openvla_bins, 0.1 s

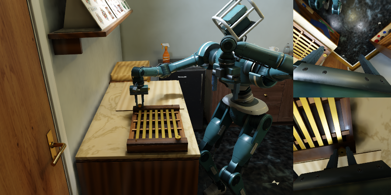R -42 43 1514, 5 92 39, -100 5 0, 25. L 336 -23 1054, 5 92 39, 48 32 -82, 110. Base. Camera 708, -4 -92 -39

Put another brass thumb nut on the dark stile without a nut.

128 128 128 128 128 128 0 128 128 128 128 128 128 255 128 128 128
